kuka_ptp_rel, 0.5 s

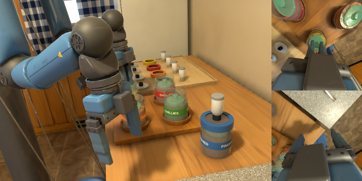R joints 36 -2 116 0 -106 0, 371 -431 125, 11 -8 -99, -60 -80 0, 94. L joints -42 4 107 0 -104 0, 381 -56 116, 10 -9 -99, -67 -74 0, 18. Torso joints 829. Base. Camera 416 -825 410, -1 92 -39, 99 -4 -10

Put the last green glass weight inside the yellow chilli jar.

R: PTP_REL {A1 -0.01, A2 0.10, A3 -0.14, A4 -0.01, A5 0.00, A6 0.01}
L: PTP_REL {A1 -0.05, A2 -0.22, A3 -1.21, A4 0.00, A5 1.40, A6 0.05}
L: GRIP(9.2)
